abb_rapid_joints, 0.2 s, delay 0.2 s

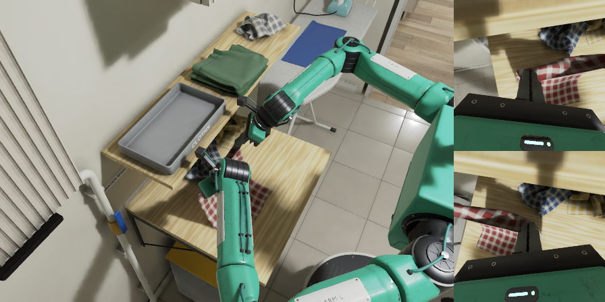R joints 90 22 -87 102 -118 76 -118, 646 17 209, 51 20 -84, 36 -93 0, 2. L joints 95 52 -94 112 71 -64 44, 647 208 202, 50 -19 -84, -35 -94 0, 3. Torso joints 666. Base. Camera 285 716 1110, 32 -55 -77, -87 -50 -1
T_ROB_R: MoveAbsJ [90.3,22.4,-87.4,101.8,-118.0,75.6,-118.4], vmax, fine, tool0;
T_ROB_R: g_MoveTo 1.8;
T_ROB_L: MoveAbsJ [95.2,52.2,-94.3,111.5,70.6,-63.9,43.8], vmax, fine, tool0;
T_ROB_L: g_MoveTo 2.5;
Set_torso [666.3];
Set_base [0.0,0.0,0.0];

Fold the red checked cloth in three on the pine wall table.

T_ROB_R: MoveAbsJ [89.4,23.6,-88.3,108.3,-120.5,77.1,-113.3], vmax, fine, tool0;
T_ROB_R: g_MoveTo 0.0;
T_ROB_L: MoveAbsJ [93.9,55.1,-94.5,118.1,67.1,-64.5,48.1], vmax, fine, tool0;
T_ROB_L: g_MoveTo 0.0;
